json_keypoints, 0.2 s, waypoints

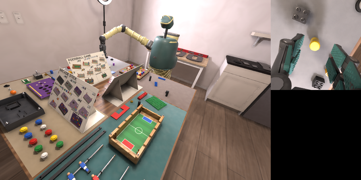R 793 -512 84, 1 1 -100, 26 -97 0, 56. Base. Camera 1702 946 667, -64 -52 -56, -69 71 13
{"arm": {"points": [792.5, -512.6, 203.9, 783.6, -475.2, 84.1, 803.1, -548.5, 83.8]}, "base": [0.0, 0.0, 0.000]}

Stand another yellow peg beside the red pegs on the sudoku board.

{"arm": {"points": [792.1, -512.4, 203.2, 785.0, -481.8, 83.3, 801.0, -541.5, 83.1]}}
